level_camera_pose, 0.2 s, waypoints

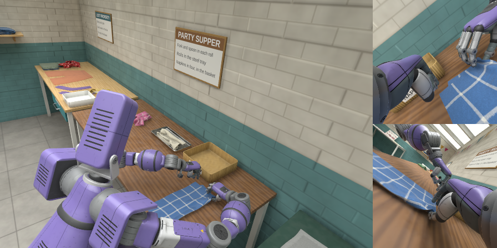R 201 909 917, -26 86 44, -53 -51 68, 28, tips 15 25 124, 21 69 126, 4 68 126, -12 69 121. L 127 886 1030, 30 94 16, -83 34 -44, 0, tips 21 -44 80, 17 -48 125, 6 -43 75, -10 -40 66. Base. Camera 937, 3 46 89, 100 -7 0
R550727479474586544447449568028t500500500i500500500m500500500r500500500 L532722508530594516417534456000t500500500i500500500m500500500r500500500 B500500500

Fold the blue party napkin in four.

R551727478474586544447450568028m500501500 L530721507529595515416532456000
